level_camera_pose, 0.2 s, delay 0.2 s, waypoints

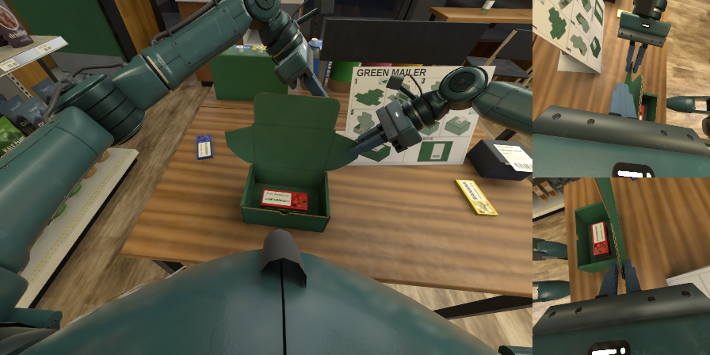R 217 335 373, -67 74 6, 13 3 99, 13. L 123 231 420, 66 75 -10, -15 -1 -99, 0. Base. Head 3 50. Camera 515, 0 77 64, 100 0 0
R554584343433574506513503599013 L531558355566575490485499401000 B500500500 E500500

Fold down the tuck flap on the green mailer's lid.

R554584343433574506514504599000 L530558355566574489485499401000
